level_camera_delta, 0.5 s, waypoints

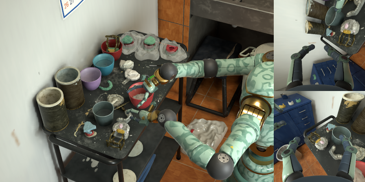R -69 1279 1245, -81 44 -39, -44 0 90, 78, tips 0 -44 96, 0 44 97. L -80 1262 1140, -77 41 49, 43 90 -7, 17, tips 0 15 96, 0 -14 97. Camera 2316, -3 71 71, 100 4 0

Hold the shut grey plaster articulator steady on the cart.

R501625499500500499499t500500500i500500500 L501624500500500500501t500500500i500500500
